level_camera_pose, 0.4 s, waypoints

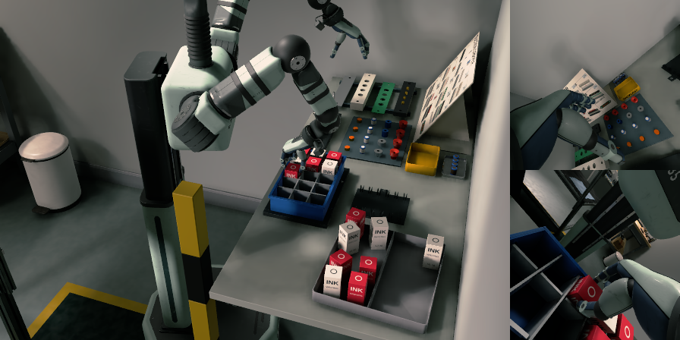R 82 992 1387, 0 100 0, -94 0 35, 22, tips 13 16 104, 12 63 105, 5 38 53, -8 36 47. L 264 732 1611, 0 100 0, -100 0 10, 81, tips 13 10 103, 18 -89 104, 3 -89 105, -11 -90 102. Base. Camera 1076, -2 58 81, 100 3 0
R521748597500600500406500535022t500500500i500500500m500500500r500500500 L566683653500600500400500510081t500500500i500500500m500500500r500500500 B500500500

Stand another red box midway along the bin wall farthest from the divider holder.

Rt501499500i500501500r500499501
